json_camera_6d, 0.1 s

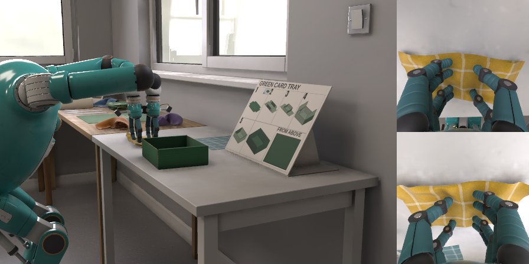R -253 26 1926, 8 98 20, -35 -16 92, 37, tips 0 -28 145, 12 26 146, -12 27 146. L -191 21 1949, -1 99 16, 34 16 -93, 38, tips 0 28 146, 12 -27 146, -12 -27 147. Base. Camera 365, -1 -99 -17
{"right": {"position": [-0.253, 0.026, 1.926], "rotation": [-0.934, 0.147, -0.324, -0.346, -0.163, 0.924], "gripper": 0.037, "thumb": [0.000, -0.028, 0.145], "index": [0.012, 0.026, 0.146], "middle": [-0.012, 0.027, 0.146]}, "left": {"position": [-0.191, 0.021, 1.949], "rotation": [0.939, -0.049, 0.340, 0.344, 0.156, -0.926], "gripper": 0.038, "thumb": [0.000, 0.028, 0.146], "index": [0.012, -0.027, 0.146], "middle": [-0.012, -0.027, 0.147]}, "base": [0.000, 0.000, 0.000]}

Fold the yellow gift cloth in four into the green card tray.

{"right": {"position": [-0.253, 0.030, 1.926], "rotation": [-0.934, 0.144, -0.327, -0.348, -0.157, 0.924], "gripper": 0.039, "thumb": [0.000, -0.028, 0.146], "index": [0.012, 0.028, 0.148], "middle": [-0.012, 0.027, 0.146]}, "left": {"position": [-0.191, 0.025, 1.949], "rotation": [0.939, -0.043, 0.341, 0.343, 0.153, -0.927], "gripper": 0.038, "thumb": [0.000, 0.028, 0.145], "index": [0.012, -0.027, 0.147], "middle": [-0.012, -0.028, 0.147]}, "base": [0.000, 0.000, 0.000]}
